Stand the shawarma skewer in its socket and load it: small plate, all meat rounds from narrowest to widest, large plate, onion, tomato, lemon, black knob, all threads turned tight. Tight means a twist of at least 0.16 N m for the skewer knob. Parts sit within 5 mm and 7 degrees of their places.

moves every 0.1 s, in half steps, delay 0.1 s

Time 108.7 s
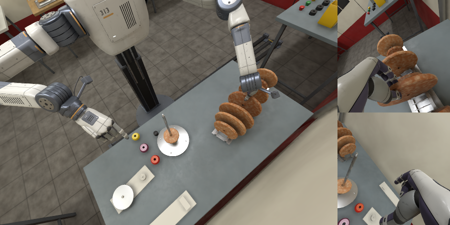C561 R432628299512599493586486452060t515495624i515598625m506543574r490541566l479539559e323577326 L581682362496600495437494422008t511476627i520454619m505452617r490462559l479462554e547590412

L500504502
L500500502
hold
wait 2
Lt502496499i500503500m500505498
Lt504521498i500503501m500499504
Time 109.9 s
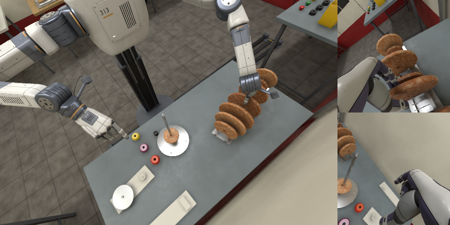C561 R432628299512599493586486452060t515495624i515598625m506543574r490541566l479539559e323577326 L581683362496600495437494422030t519499624i520456621m505452621r490462559l479462554e546591412

Lt495499500m500500499
hold
Lt500497500
Lt501493500
hold
hold
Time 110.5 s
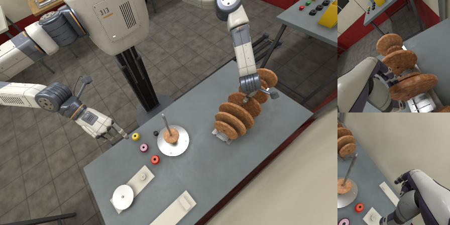C561 R432628299512599493586486452060t515495624i515598625m506543574r490541566l479539559e323577326 L581683362496600495437494422027t513495624i520453621m505452620r490462559l479462554e546591412

hold
hold
L500502500
hold
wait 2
L500482500
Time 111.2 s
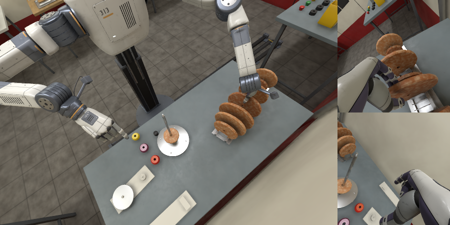C561 R432628299512599493586486452060t515495624i515598625m506543574r490541566l479539559e323577326 L581684362496600495437494422023t514491624i520453621m505452620r490462559l479462554e546591412

L500466500
L502456500
L500456500500498500500
L502450502498488502500
L503450505493476503500t500498501
